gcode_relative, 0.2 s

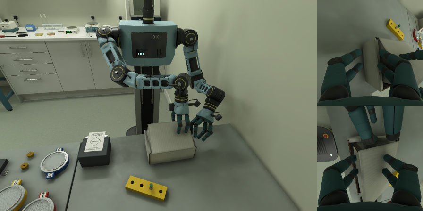R 512 106 928, 23 1 -97, 97 5 23, 57, tips 18 -37 131, 19 37 131, -19 37 131, -19 -37 131. L 544 191 890, 54 -48 -69, -6 -84 54, 36, tips 18 26 131, 19 -26 131, -19 -26 131, -19 26 131. Base. Camera 1041 -94 1469, -78 14 -60, 15 99 4

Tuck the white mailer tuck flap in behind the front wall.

T1 G91 G1 X-3.8 Y-0.4 Z-4.9 A-0.2 B-1.3 C0.2 S55.2
T2 G91 G1 X0.0 Y0.0 Z0.0 A0.0 B0.0 C0.0 S36.1
T2 M100 (ring) 0.0 1.5 0.1
